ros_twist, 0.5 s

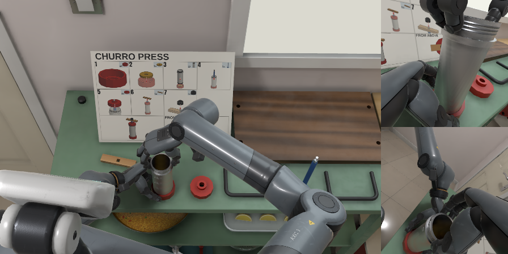R 471 56 169, 0 -1 -100, -30 95 -1, 50, tips 17 12 124, 26 79 124, 6 79 124, -13 40 61. L 469 63 25, 3 -72 -69, -100 -5 1, 64, tips 17 -7 124, 27 -87 125, 6 -88 125, -14 -43 56. Base. Camera -59 -193 1223, 52 16 -84, 31 -95 0

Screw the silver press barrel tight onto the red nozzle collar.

right_twist: {linear: {x: 0.001, y: -0.001, z: -0.001}, angular: {x: 0.00, y: -0.02, z: -1.88}}
right_gripper: {position: 0.035}
right_thumb: {thumb_x: 0.000, thumb_y: 0.000, thumb_z: 0.000}
right_index: {index_x: 0.000, index_y: 0.000, index_z: 0.000}
right_middle: {middle_x: 0.000, middle_y: 0.000, middle_z: 0.000}
right_ring: {ring_x: 0.000, ring_y: 0.001, ring_z: -0.003}
left_twist: {linear: {x: 0.000, y: 0.000, z: 0.000}, angular: {x: 0.00, y: 0.00, z: 0.00}}
left_gripper: {position: 0.049}
left_thumb: {thumb_x: 0.001, thumb_y: -0.005, thumb_z: -0.002}
left_index: {index_x: -0.001, index_y: 0.003, index_z: -0.001}
left_middle: {middle_x: 0.000, middle_y: 0.003, middle_z: -0.001}
left_ring: {ring_x: 0.000, ring_y: 0.000, ring_z: 0.000}
cmd_vel: {linear: {x: 0.000, y: 0.000}, angular: {z: 0.000}}
